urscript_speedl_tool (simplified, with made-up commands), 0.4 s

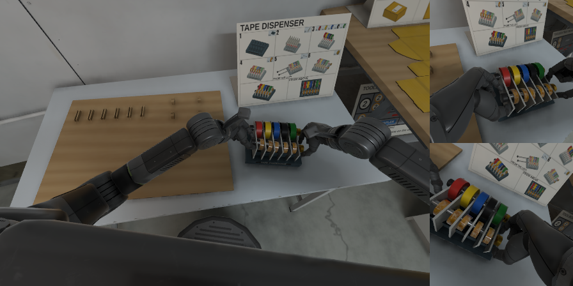R 288 555 305, -14 99 -9, 8 10 99, 21, tips 15 22 124, 15 72 125, 6 43 74, -10 40 66, -21 40 59. L 119 538 321, 66 73 -20, -8 -20 -98, 20, tips 15 -23 124, 15 -72 125, 6 -43 74, -10 -41 65, -21 -39 59. Base. Head 7 58. Camera 622, -1 87 50, 100 1 0

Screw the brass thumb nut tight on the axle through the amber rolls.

right: speedl(in_tool([0.000, 0.000, 0.000, 0.00, 0.00, 0.00]), a=5)
right: rq_move(223)
right: set_thumb([0.000, 0.009, 0.000])
right: set_index([0.000, -0.012, 0.000])
right: set_middle([0.000, 0.000, 0.000])
right: set_ring([0.000, 0.000, 0.000])
right: set_little([0.000, 0.000, 0.000])
left: speedl(in_tool([0.000, 0.000, 0.000, 0.00, 0.00, 0.00]), a=5)
left: rq_move(224)
left: set_thumb([0.000, -0.010, 0.000])
left: set_index([0.000, 0.011, 0.000])
left: set_middle([0.000, 0.000, 0.000])
left: set_ring([0.000, 0.000, 0.000])
left: set_little([0.000, 0.000, 0.000])
set_base([0.000, 0.000, 0.000])
set_head([0.00, 0.00])
